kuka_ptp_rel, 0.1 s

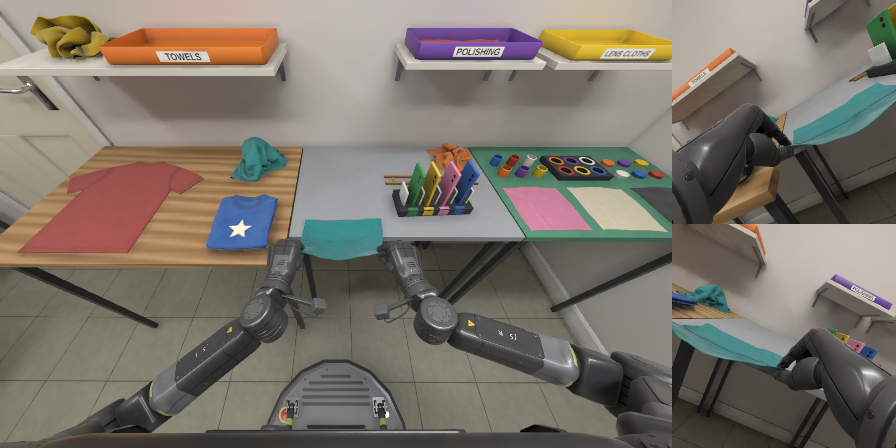R joints 23 51 -67 126 -45 -55 102, 431 -124 39, 64 28 -72, 75 0 66, 0, tips 15 39 125, 17 52 126, 6 45 63, -10 43 56, -22 42 51. L joints 6 30 -45 124 -43 -53 71, 439 95 40, 65 -14 -74, -75 0 -66, 0, tips 15 -38 126, 17 -52 126, 6 -45 63, -10 -43 56, -22 -42 51. Torso joints 261. Base. Head 0 47. Camera 102 -1 565, 63 0 -78, 0 -100 0

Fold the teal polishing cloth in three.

L: PTP_REL {A1 0.12, A2 -0.02, A3 0.00, A4 0.03, A5 0.34, A6 -0.14, A7 -0.19}
